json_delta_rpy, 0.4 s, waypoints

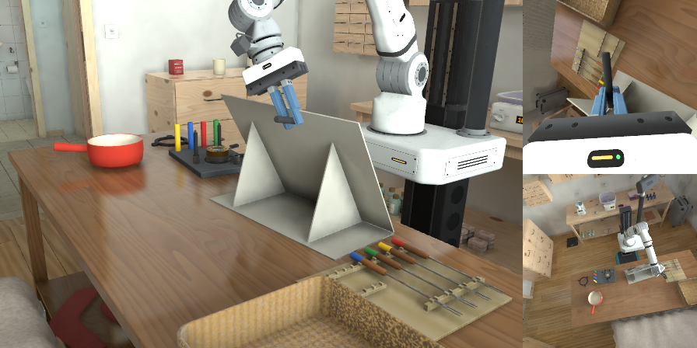R 584 204 263, -12 47 -87, 50 -73 -46, 11. Base. Camera 1126 914 449, -53 -79 -31, -83 55 1

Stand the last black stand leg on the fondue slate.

{"arm": {"position": {"x": -17.7, "y": -94.5, "z": 35.4}, "rotation": {"roll": 9.9, "pitch": 12.0, "yaw": -21.7}, "grip": 0.00}, "base": {"forward": 0.2, "left": 0.0, "turn_left": 0.0}}
